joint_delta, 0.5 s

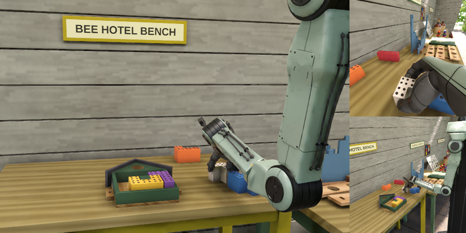R joints 60 1 103 -38 -72 102, 246 -530 53, 31 -51 -80, -85 -52 0, 62, tips 20 14 149, 31 96 150, 9 96 150, -13 49 78. Torso joints 707. Base. Camera 283 715 460, 11 -98 -18, -99 -11 2

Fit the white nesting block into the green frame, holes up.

R452525555483404492484t502531495i499484498m499484496r500500494
